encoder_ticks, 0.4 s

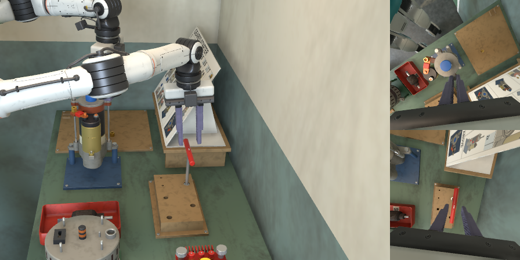R joints 104 25 -112 54 -74 82 -39, 630 -253 179, 7 -4 -100, 90 -42 8, 39. L joints 101 4 -86 68 -81 98 -162, 495 -21 246, 0 0 -100, 74 67 0, 9. Torso joints 360. Base. Camera -68 -1226 846, 52 71 -47, 82 -56 7
3229,2331,772,2657,1207,2979,1603,39,3199,2088,1070,2822,1123,3168,200,9,360,0,0,2048

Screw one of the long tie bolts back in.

3230,2332,771,2660,1206,2978,1605,39,3199,2091,1070,2831,1124,3168,197,19,360,0,0,2048
